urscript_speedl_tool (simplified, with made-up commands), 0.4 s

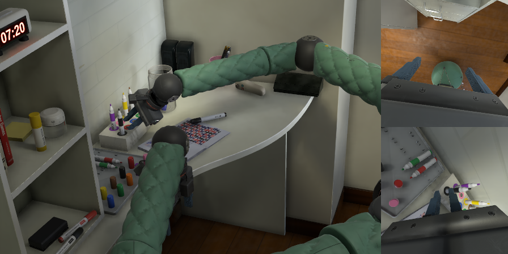R -259 899 1668, -67 69 28, -44 -67 60, 21. L -93 902 1169, 0 100 0, 45 0 89, 110. Base. Camera 1768, -3 49 87, 100 7 0

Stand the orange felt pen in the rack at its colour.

right: speedl(in_tool([0.204, -0.084, 0.002, 0.09, -0.02, -1.50]), a=5)
right: rq_move(206)
left: speedl(in_tool([0.000, -0.001, 0.000, 0.00, 0.00, 0.00]), a=5)
left: rq_move(0)
set_base([0.000, 0.000, 0.000])
